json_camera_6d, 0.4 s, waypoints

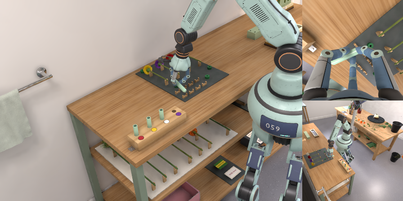R 119 -89 1657, -11 74 66, 47 -55 69, 16, tips 0 -16 146, 13 8 145, -13 9 146. Base. Camera 1001, -10 -80 -59
{"arm": {"position": [0.119, -0.089, 1.657], "rotation": [-0.878, -0.384, 0.286, 0.467, -0.550, 0.692], "gripper": 0.016, "thumb": [0.000, -0.016, 0.146], "index": [0.013, 0.008, 0.145], "middle": [-0.013, 0.009, 0.146]}, "base": [0.000, 0.000, 0.000]}

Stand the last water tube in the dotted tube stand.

{"arm": {"position": [0.107, -0.086, 1.600], "rotation": [-0.859, -0.507, -0.075, 0.369, -0.713, 0.596], "gripper": 0.001, "thumb": [0.000, -0.007, 0.142], "index": [0.003, 0.002, 0.140], "middle": [-0.002, -0.001, 0.139]}, "base": [0.000, 0.000, 0.000]}
